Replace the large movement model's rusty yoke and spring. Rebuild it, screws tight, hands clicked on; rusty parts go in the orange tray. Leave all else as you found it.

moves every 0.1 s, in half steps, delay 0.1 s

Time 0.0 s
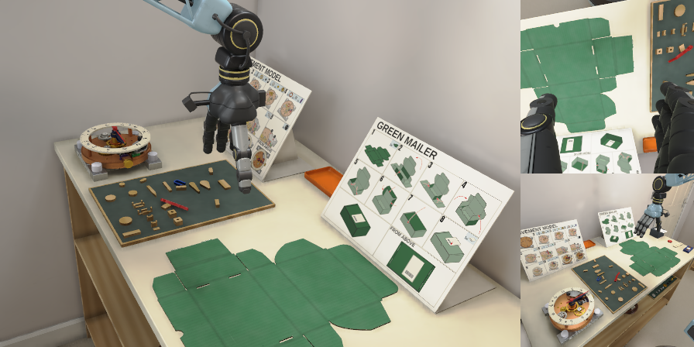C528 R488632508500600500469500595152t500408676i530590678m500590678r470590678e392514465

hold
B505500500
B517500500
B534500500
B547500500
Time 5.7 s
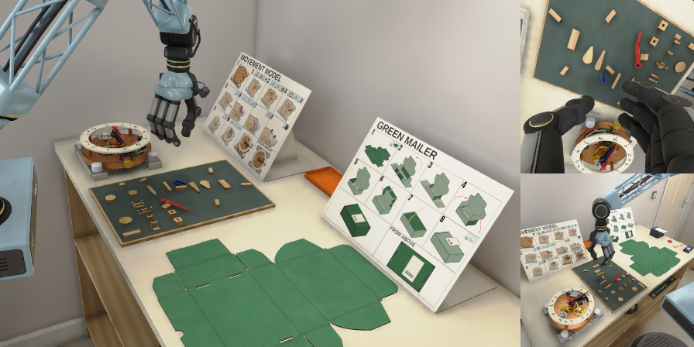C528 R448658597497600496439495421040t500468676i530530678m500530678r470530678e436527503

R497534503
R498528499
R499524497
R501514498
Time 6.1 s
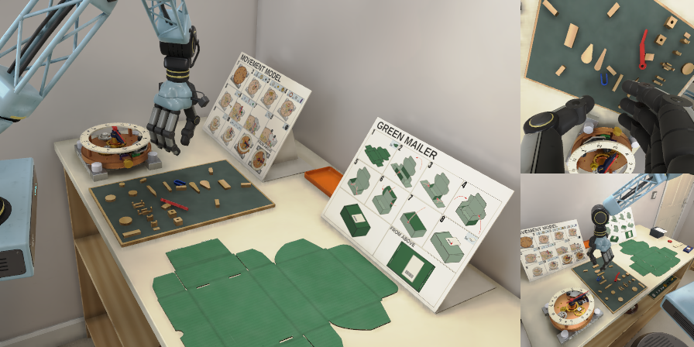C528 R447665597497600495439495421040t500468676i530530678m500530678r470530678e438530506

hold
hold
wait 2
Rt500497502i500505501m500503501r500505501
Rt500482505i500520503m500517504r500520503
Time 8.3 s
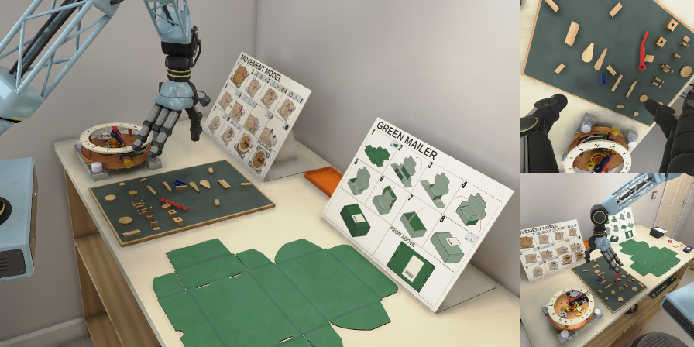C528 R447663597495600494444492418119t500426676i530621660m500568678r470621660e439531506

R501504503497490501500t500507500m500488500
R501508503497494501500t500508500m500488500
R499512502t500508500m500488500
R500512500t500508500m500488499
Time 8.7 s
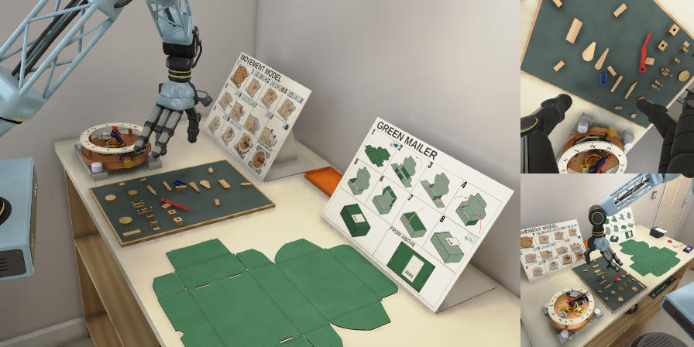C528 R447665598495600492448490415097t500434676i530621660m500554678r470621660e441533507

R498512499t500509500m500488494
R500512500t500509500m500488489
R500512500t500510500m500489485
R501510498t500509499m500490487
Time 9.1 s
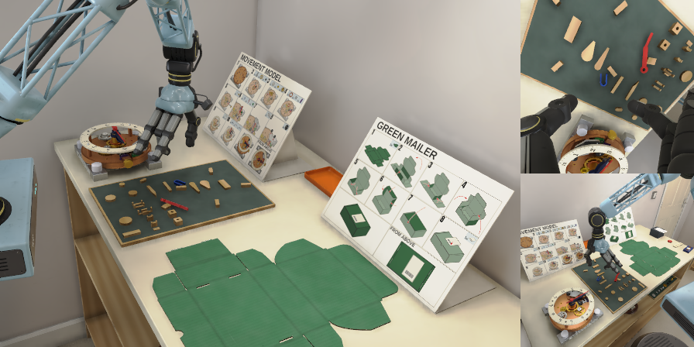C528 R447667598495600492448490415072t500443676i530621660m500538668r470621660e442534508

R501512498t500509498m500490492
R501512498t500510494m500490497
R500512500t500511489m500490499
R500512500t500511485m500489500
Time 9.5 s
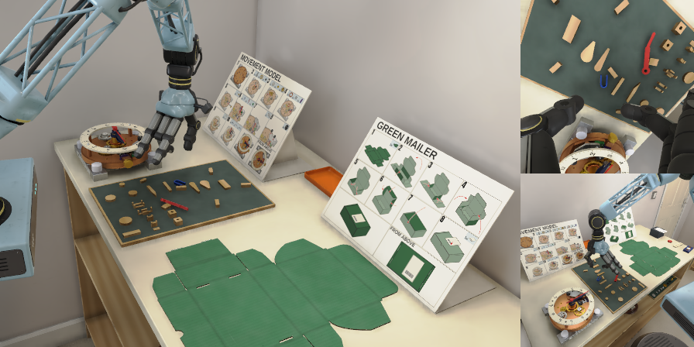C528 R447670598495600492448490415048t500455671i530621660m500526660r470621660e443535509

R500512500t500511487m500495500
R500512500t500510491m500495500
R500510500t500508496
R500510500t500506499
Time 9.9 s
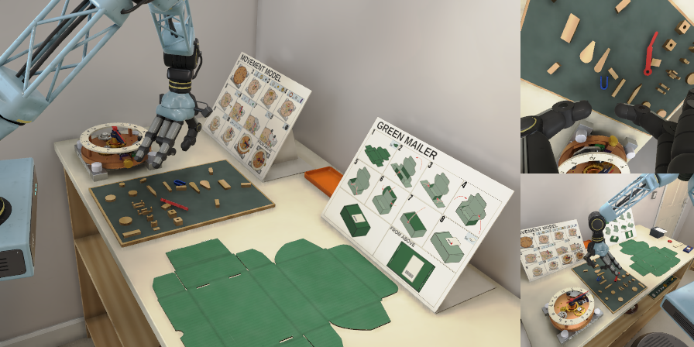C528 R447672598495600492447490415028t500468657i530621660m500520660r470621660e444536510

R500512500t500505501
R500512500t500507501
R500512500
R500512500t500505500
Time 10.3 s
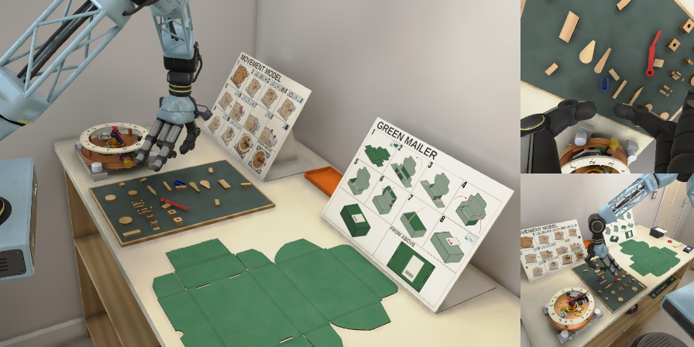C528 R447675598495600492448490415021t500474658i530621660m500519660r470621660e444537511

R498512499t500505500
R498512499t500502498i500503498m500495498r500503498
R501512498t500501500i500503497m500500501r500503497
R501512498i500503497m500499500r500503497
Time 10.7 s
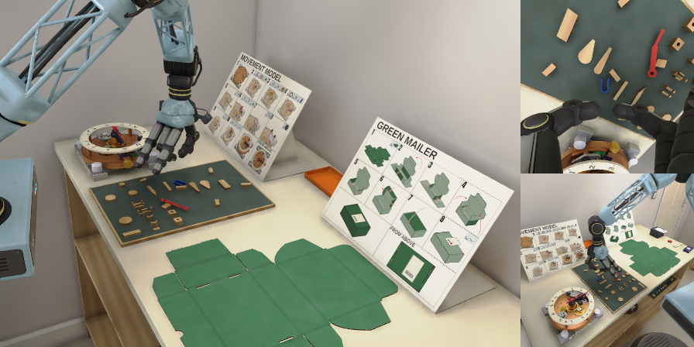C528 R447677598495600492447490415015t500478657i530623659m500516659r470623659e445538512

R500510500t500501501m500502501
R500510500
R500512500
R500512500
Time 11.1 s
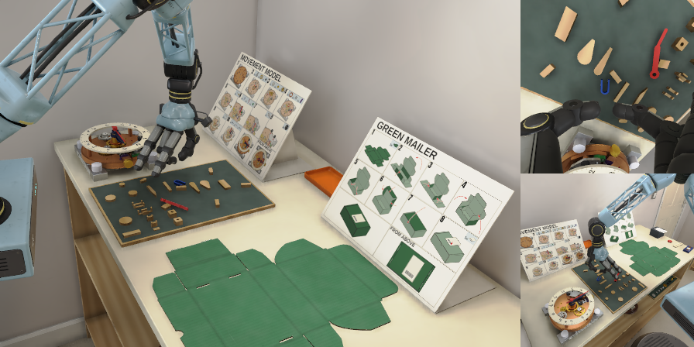C528 R447680598495600492447490415016t500479658i530624657m500518660r470624657e446539513

R500512500
R500512500
R501512498
R499512497
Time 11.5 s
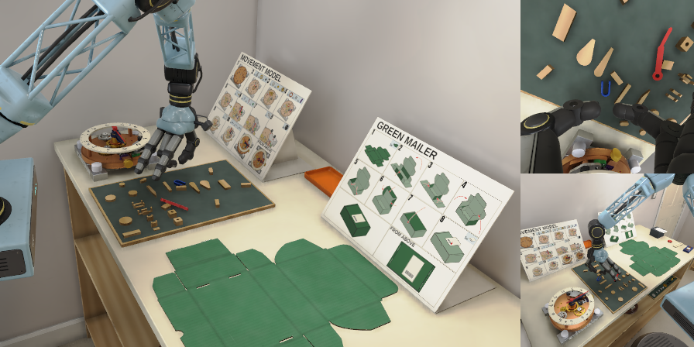C528 R447682598495600492448490415016t500479658i530624657m500518660r470624657e447541514

R498512499
R500512500
R500510500
R500510500
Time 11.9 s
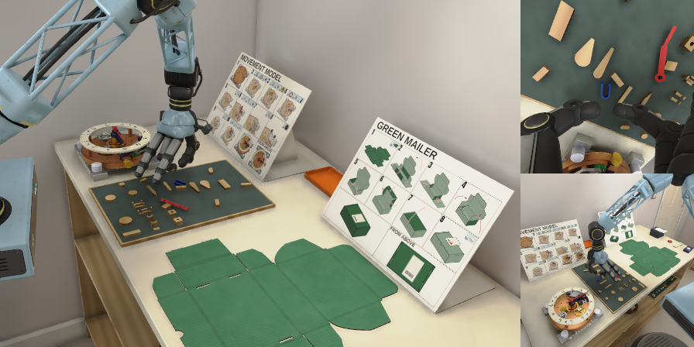C528 R447685598495600492447490415016t500479658i530624657m500518660r470624657e448542514

R500512500
R500512500
R500512500
R498510499
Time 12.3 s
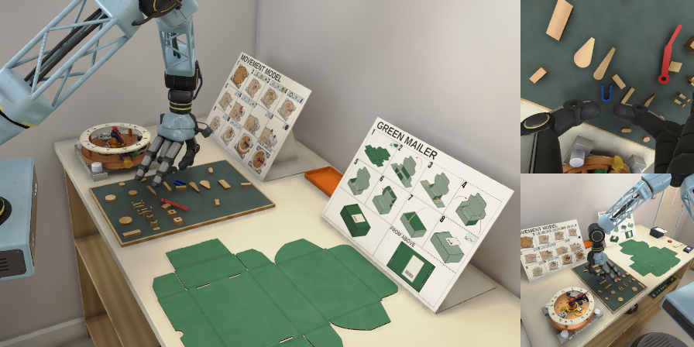C528 R447687598495600492448491415016t500479658i530624657m500518660r470624657e448543516

R500510500
R501508498
R501506498
hold
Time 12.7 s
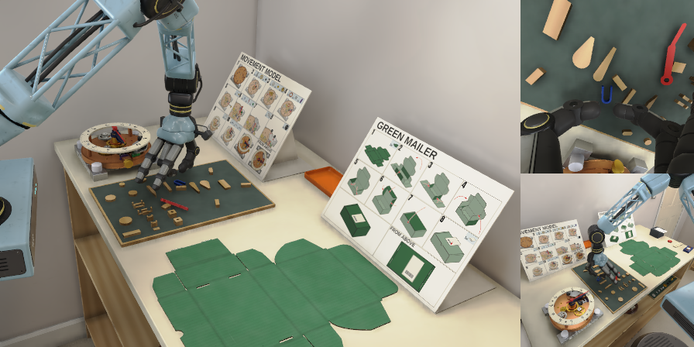C528 R447689598495600492447490415016t500479658i530624657m500518660r470624657e449544516

hold
hold
R498512499
R498522499
R498528499497498501500
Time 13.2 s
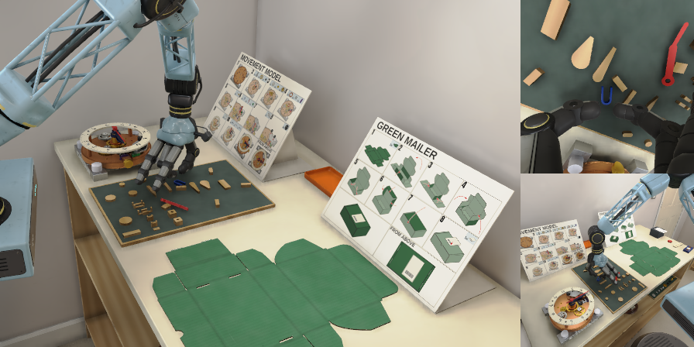C528 R447692598495600492447490415016t500479658i530624657m500518660r470624657e449545517

R500526500
R498522499500500500500
R500516500
hold
